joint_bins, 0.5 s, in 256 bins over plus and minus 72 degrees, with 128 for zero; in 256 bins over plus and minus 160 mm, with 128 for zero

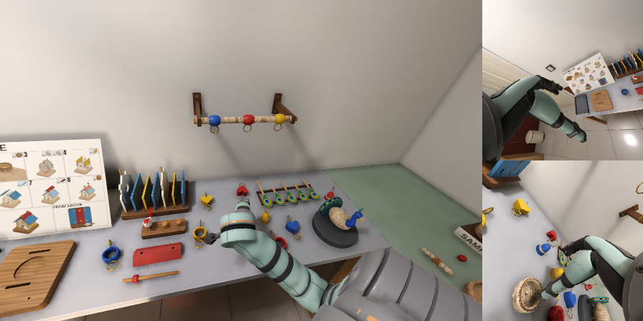R joints 5 23 -11 136 26 -141 98, 369 -344 95, 3 -31 -95, 71 -66 24, 81, tips 12 -8 104, 18 86 105, 3 87 105. L joints 146 72 -76 86 157 -135 100, 391 201 635, 0 0 -100, -100 0 0, 81, tips 13 10 103, 18 -89 104, 3 -89 105. Torso joints 257. Base. Head -41 31. Camera 118 -59 600, 58 -57 -58, -66 -75 7

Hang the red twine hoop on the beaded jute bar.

128 94 167 128 123 104 130 255 128 128 128 128 128 128 128 128 128 128 128 128 128 128 128 128 255 128 128 128 128 128 128 128 128 128 128 128 128 128 128 128
